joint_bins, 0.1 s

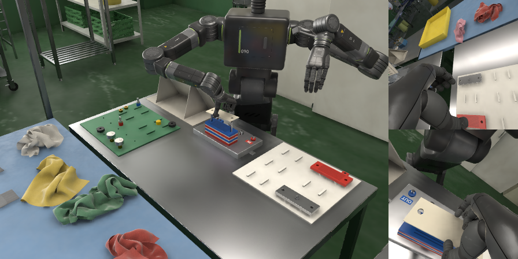R joints 73 40 -89 109 111 -80 -77, 284 -104 153, -4 -7 -100, -81 59 -1, 31, tips 15 16 111, 16 78 113, 7 45 63, -10 43 56, -22 42 51. L joints 67 57 -34 128 71 -102 45, 398 240 383, 0 0 -100, -98 17 0, 68, tips 14 -5 124, 21 -88 126, 4 -88 126, -12 -88 122, -27 -88 110. Torso joints 377. Base. Camera 1723 125 968, -83 -21 -52, -23 97 -2

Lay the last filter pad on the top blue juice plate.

129 124 127 124 129 124 130 41 128 128 128 128 128 128 128 128 128 128 128 128 128 128 128 128 128 128 128 128 128 128 179 128 128 128 128 128 128 128 128 128 128 128 128 128 128 128 128 128 128 128
